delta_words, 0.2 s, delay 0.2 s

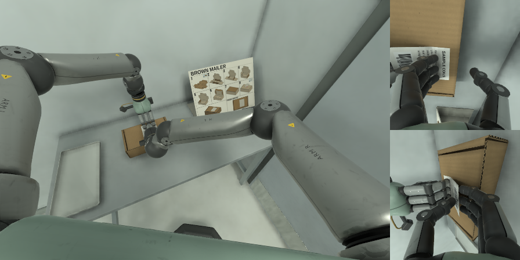R -206 567 435, -34 61 72, 27 79 -55, 2, tips 0 -7 143, 23 16 147, 0 13 147, -23 16 147. L -250 582 531, 0 100 -2, -42 2 91, 62, tips 0 39 145, 23 -40 147, 0 -40 147, -23 -40 147. Base. Camera 664, 0 78 62, 100 0 0

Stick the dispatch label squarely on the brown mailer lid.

R right 20 up 3 near 12 ccw 4 open 20t500488502i500503500m500508499r500503500 L left 1 down 7 away 1 tipaway 1 tipleft 1 close 14t500501500i500503500m500503500r500502500 B500500500
